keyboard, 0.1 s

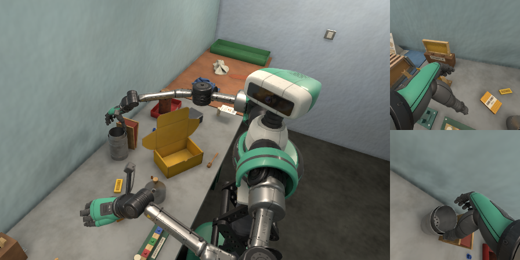R -322 872 1060, 1 100 1, -92 1 40, 87, tips 15 -4 124, 22 98 125, 4 98 125, -13 93 122, -27 90 109. L -213 748 491, -11 86 50, 97 -1 23, 96, tips 15 12 123, 21 -105 124, 4 -106 125, -13 -107 122, -29 -105 102. Base. Camera 1085, 6 63 78, 99 -10 0

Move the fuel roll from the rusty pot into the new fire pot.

R> d9 r8 w19 e2 z5 L> x1
